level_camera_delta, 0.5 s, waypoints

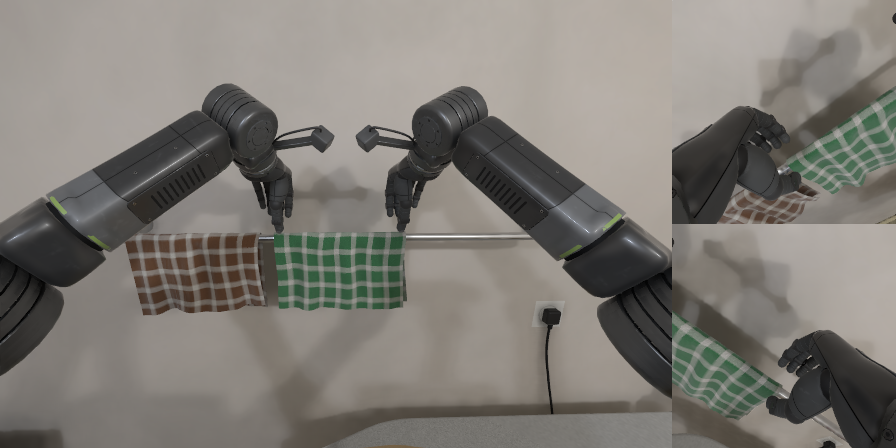R 117 130 554, -2 97 25, -8 -26 96, 42, tips 15 18 124, 21 75 126, 4 75 125, -12 76 122, -27 77 109. L -101 130 546, 1 97 26, -2 26 -97, 42, tips 15 -18 124, 21 -75 125, 4 -75 125, -13 -76 121, -27 -78 109. Base. Head 0 14. Camera 1536, 0 25 97, 100 0 0

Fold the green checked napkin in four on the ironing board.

R499544517501500500501t500499500i500500500r500500500l500500500 L501544518500499500501t500500500i500500500m500500500r500500500l500500500 B500500500
